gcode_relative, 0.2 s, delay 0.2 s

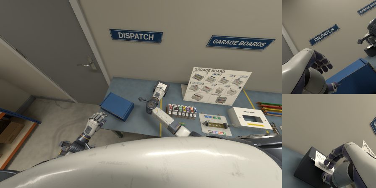R 563 -226 81, 54 -40 -74, 60 -44 67, 15, tips 15 31 124, 24 63 125, 7 61 125, -10 40 67, -21 39 59. L 366 210 120, 67 -49 -56, -45 33 -83, 34, tips 15 -22 125, 21 -71 126, 4 -71 126, -12 -72 121, -28 -74 109. Base. Head -8 57. Camera 120 -9 760, 54 -7 -84, -13 -99 0

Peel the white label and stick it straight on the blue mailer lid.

T1 G91 G1 X0.2 Y-0.1 Z0.4 A0.0 B0.0 C0.0 S2.9
T1 M100 (thumb) 0.0 1.2 0.0
T1 M100 (index) 0.0 -3.1 0.0
T1 M100 (middle) 0.0 -0.1 -0.3
T2 G91 G1 X0.0 Y0.0 Z0.0 A0.0 B0.0 C0.0 S33.7
